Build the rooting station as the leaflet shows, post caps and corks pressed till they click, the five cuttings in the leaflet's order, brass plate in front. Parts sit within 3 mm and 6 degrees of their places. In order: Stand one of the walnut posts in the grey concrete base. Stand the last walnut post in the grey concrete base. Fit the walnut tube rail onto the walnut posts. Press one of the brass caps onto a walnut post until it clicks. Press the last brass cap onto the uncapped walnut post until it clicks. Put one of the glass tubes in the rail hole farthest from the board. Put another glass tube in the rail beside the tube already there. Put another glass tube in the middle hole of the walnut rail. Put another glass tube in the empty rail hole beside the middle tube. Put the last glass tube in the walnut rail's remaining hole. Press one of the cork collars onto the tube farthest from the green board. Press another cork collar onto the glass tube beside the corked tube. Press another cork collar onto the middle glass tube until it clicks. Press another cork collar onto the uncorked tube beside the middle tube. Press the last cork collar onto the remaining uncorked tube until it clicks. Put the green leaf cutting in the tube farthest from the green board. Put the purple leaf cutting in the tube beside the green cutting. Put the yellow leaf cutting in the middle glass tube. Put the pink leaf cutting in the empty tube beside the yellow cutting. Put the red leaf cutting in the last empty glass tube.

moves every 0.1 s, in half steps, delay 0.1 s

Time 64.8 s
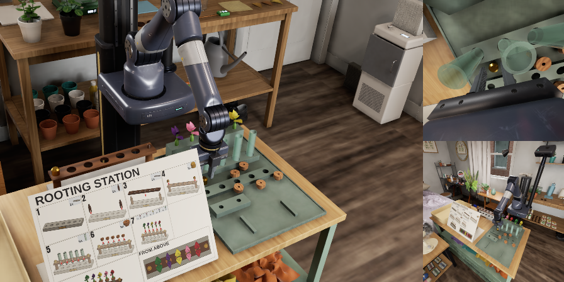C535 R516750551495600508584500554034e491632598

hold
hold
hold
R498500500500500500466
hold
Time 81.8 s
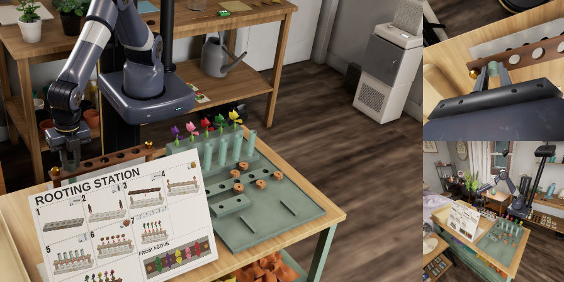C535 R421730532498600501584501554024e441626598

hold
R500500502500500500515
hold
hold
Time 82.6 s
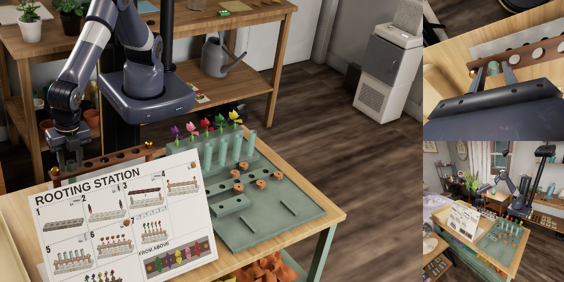C535 R421730532498600502584500554039e441626598

R501452504
R503432504
R512426510
R525428517
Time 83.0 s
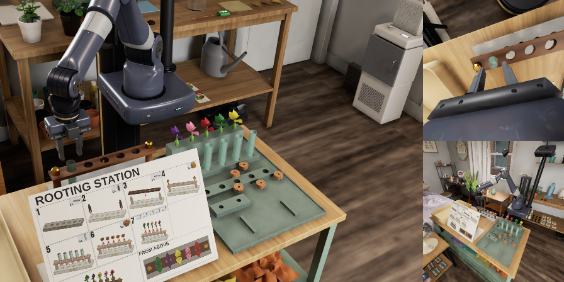C535 R422719532498600501584501554039e443623602

R538440527
R552454537
R568470546
R579484553
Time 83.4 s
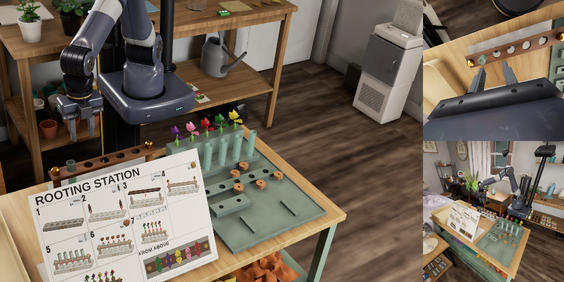C535 R431708539498600501584501554039e448616611

R584496558
R586504558
R589510553500500498500
R595512551
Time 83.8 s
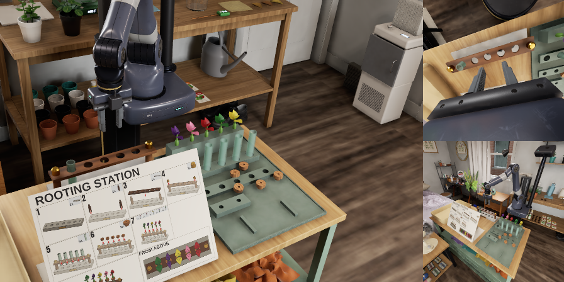C535 R449708551498600501584501554039e455609622

R596510544
R599510538
R600512532
R601512523500500498500
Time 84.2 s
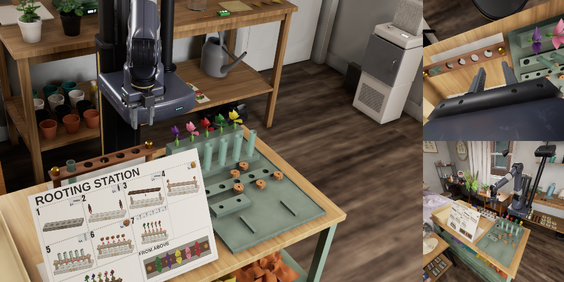C535 R470710560498600501584501554039e461607629

R604512517
R607512512
R604512507
R602514505500502498500
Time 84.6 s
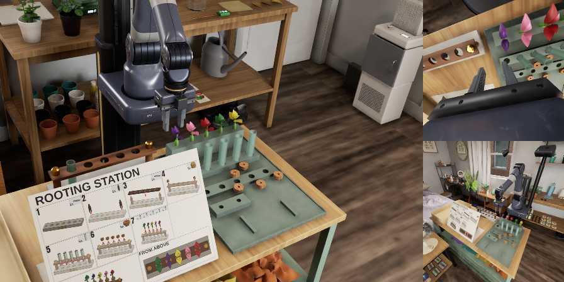C535 R493713563498600500584501554039e468607628

R596516504
R587518503500500498500
R569522502
R549526503
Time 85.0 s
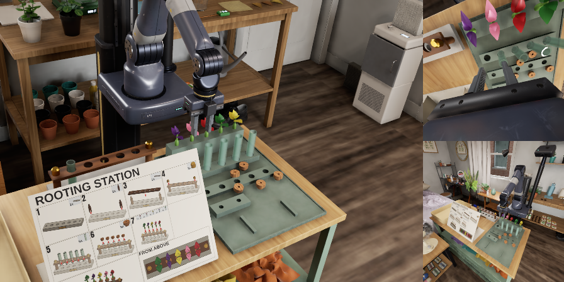C535 R513717564499600500584501554039e477611624

R529526502
R512524500
R502516500
hold
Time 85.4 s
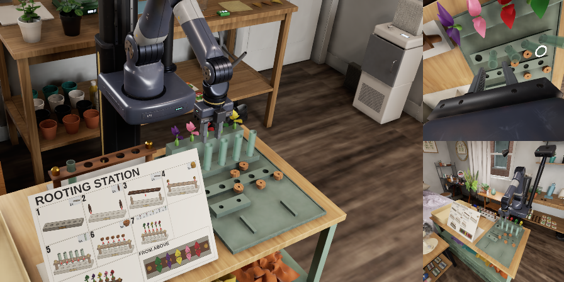C535 R519722564499600500584501554039e482613620

hold
R498500500
hold
hold
R496500501
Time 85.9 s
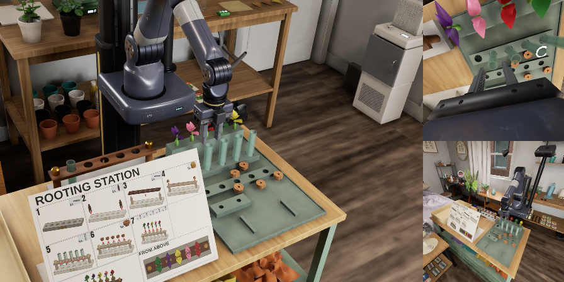C535 R518723564499600500584501554039e483614620

hold
hold
R498510498
R496520499
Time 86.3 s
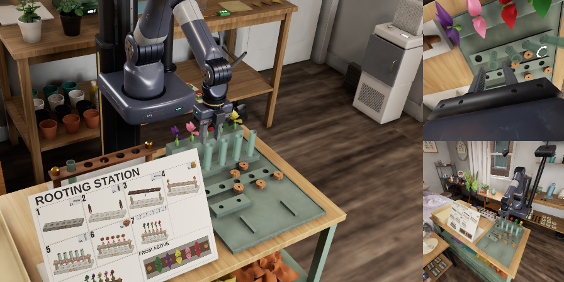C535 R518723564499600500584501554039e482614620

R496528501
R496528501
R498524500
R498518500
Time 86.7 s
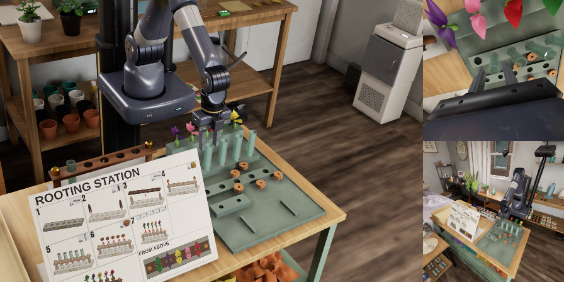C535 R518729564499600500584501554039e484615617

hold
R498502502
hold
hold
hold
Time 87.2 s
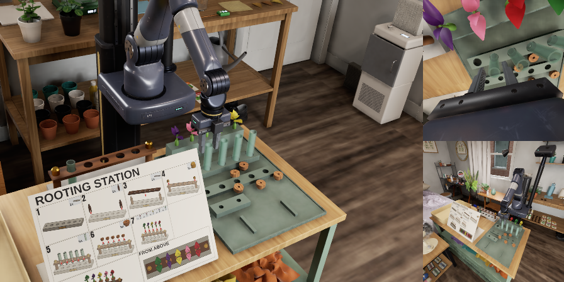C535 R518731564499600500584501554039e485616616

hold
hold
R500498500
hold
hold
hold
R498498502498500500461
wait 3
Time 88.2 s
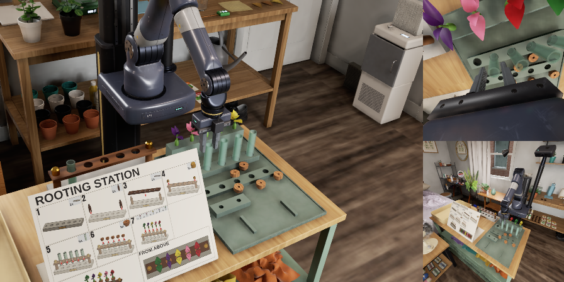C535 R518731564499600499584501554029e485616616

hold
hold
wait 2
R498482500
R498464500
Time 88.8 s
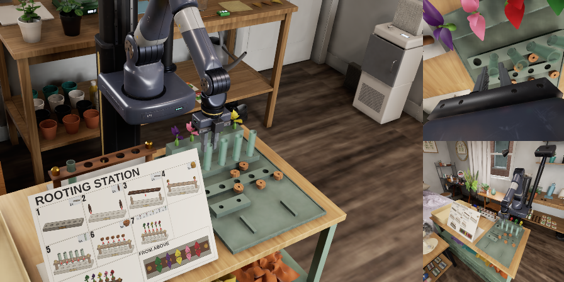C535 R518730564499600499584501554024e485616617

R496446499
R490436498
R473434492
R452438487
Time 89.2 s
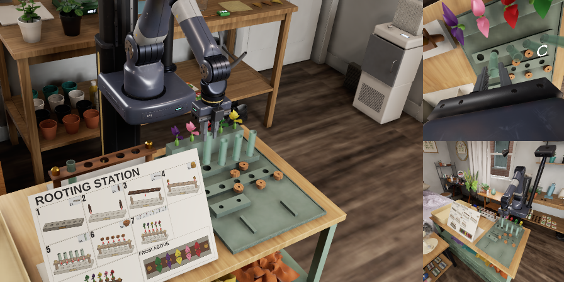C535 R516719564499600499584501554024e481613621

R428448478502500500500
R409454473
R401462470
R397468471
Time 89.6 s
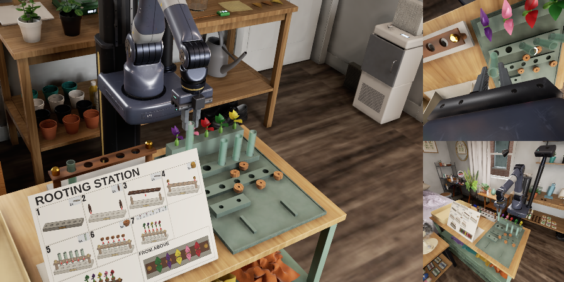C535 R500708559500600500584500554024e473609626

R394474469
R392476470500500502500
R392478470
R394480469500500502500
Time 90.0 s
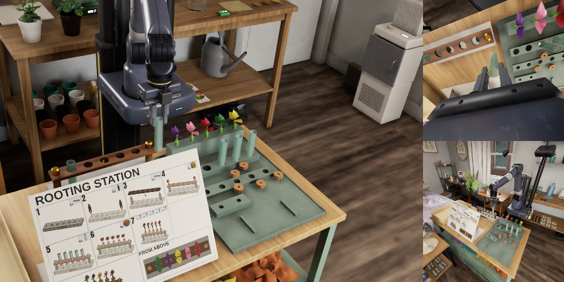C535 R477702552499600500584500554024e465608626

R394484469
R392484470502500502500
R394488469
R399494471
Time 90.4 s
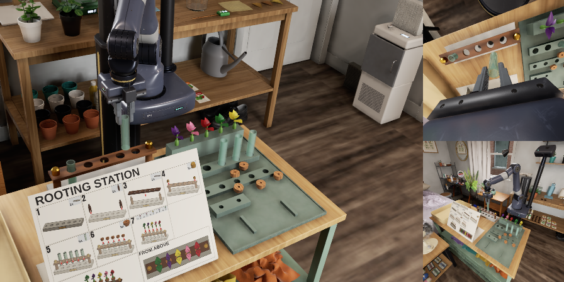C535 R454699545499600502584500554024e458609623

R405502474
R420510478
R441522483
R462530488
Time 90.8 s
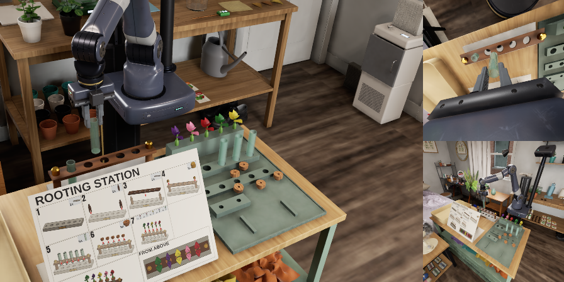C535 R435700540499600502584500554024e451612616

R481532495
R494528501
R498516502
hold
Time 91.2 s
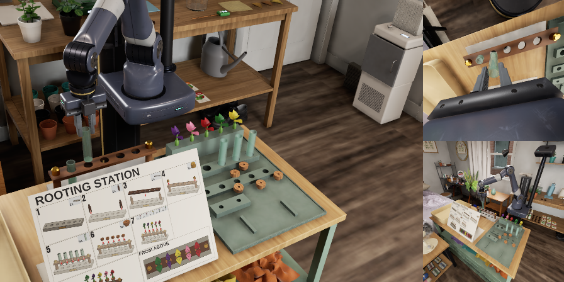C535 R432706539499600502584500554024e449615612

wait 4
R502498500
hold
hold
R500498502
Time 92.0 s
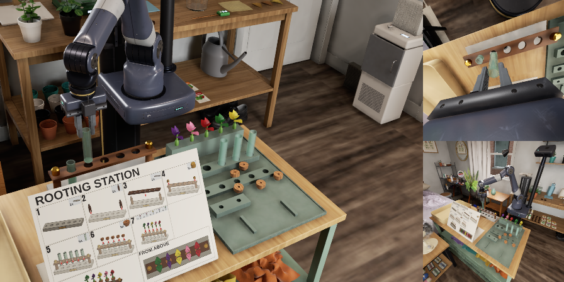C535 R432706538499600502584500554024e449615612

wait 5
R500506500
R500514500498500502500
R500518502
R500518502
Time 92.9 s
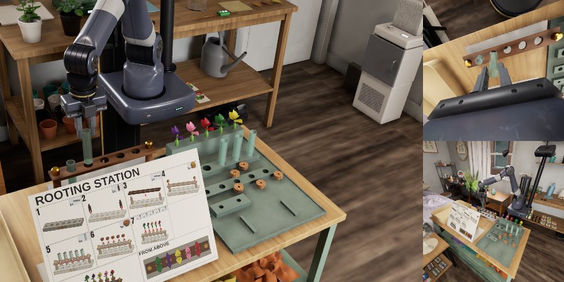C535 R432708538498600502584501554024e449615612

R498524502
R498530502
R500538502
R500548502
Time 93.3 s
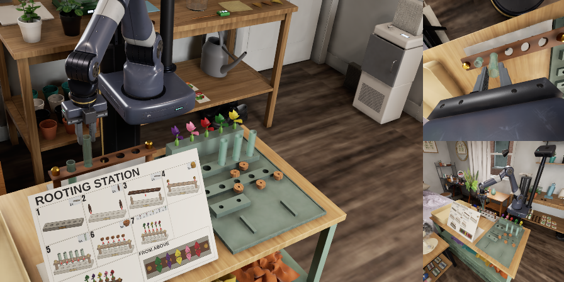C535 R432713539498600501584501554024e448616610

R500552502
R498548502
R498542502
R500534502
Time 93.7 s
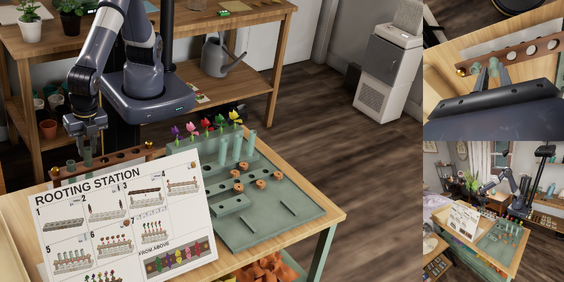C535 R432724539498600502584501554024e447619606

R500526502
R500520502
R498510502
hold
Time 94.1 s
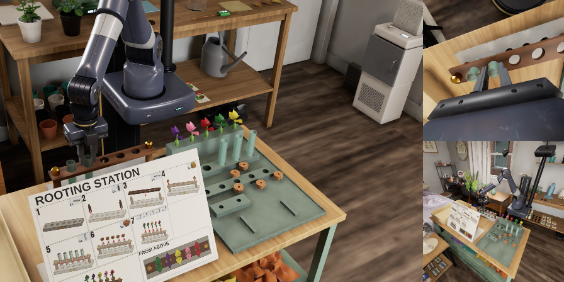C535 R432731539498600501584501554024e447621603

hold
R500498500500500500500
hold
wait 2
R500500502500500500515
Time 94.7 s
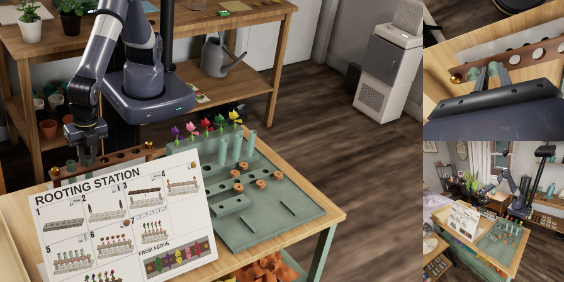C535 R432731539498600501584501554024e447621603

hold
hold
hold
hold
